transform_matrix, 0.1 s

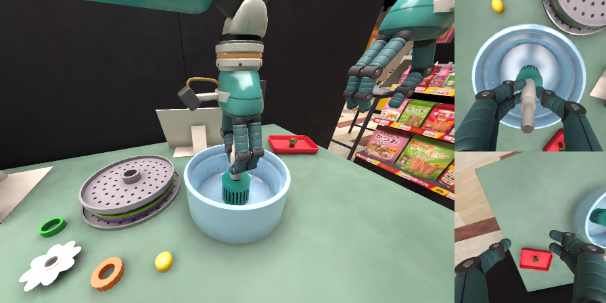R 418 -331 195, 0 0 -100, 0 100 0, 62, tips 0 -40 146, 12 39 147, -12 39 147. L 420 -76 97, 0 -1 -100, 98 20 0, 11, tips 0 15 145, 12 -14 146, -12 -13 146. Base. Head -11 30. Camera 196 -17 251, 85 -16 -50, -19 -98 0
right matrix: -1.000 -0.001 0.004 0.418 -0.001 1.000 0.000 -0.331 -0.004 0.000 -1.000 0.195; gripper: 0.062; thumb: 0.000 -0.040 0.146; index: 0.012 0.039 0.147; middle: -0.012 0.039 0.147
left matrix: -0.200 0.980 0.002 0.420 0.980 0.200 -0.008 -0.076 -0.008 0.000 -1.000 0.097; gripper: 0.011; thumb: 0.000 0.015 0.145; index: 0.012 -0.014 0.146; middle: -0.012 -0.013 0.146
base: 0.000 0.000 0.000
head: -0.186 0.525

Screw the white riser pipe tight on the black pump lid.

right matrix: -1.000 -0.001 0.005 0.417 -0.001 1.000 0.000 -0.331 -0.005 0.000 -1.000 0.195; gripper: 0.063; middle: -0.012 0.040 0.147
left matrix: 0.237 0.971 -0.002 0.419 0.971 -0.237 -0.008 -0.077 -0.008 0.000 -1.000 0.097; gripper: 0.000; thumb: 0.000 -0.008 0.134; index: 0.012 0.003 0.140; middle: -0.012 0.003 0.140
head: -0.184 0.524
